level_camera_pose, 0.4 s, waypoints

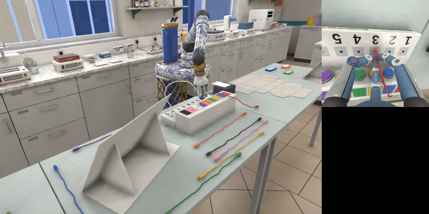R 239 513 1219, 13 99 4, 96 -13 25, 1, tips 0 -8 146, 8 9 147, -5 5 146. Base. Camera 593, -2 42 91, 100 4 0
R560628555513599504596487525001t500500500i500500500m500500500 B500500500

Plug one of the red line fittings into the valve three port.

R560627555513599504596486525000t500505498i492491495m506494496
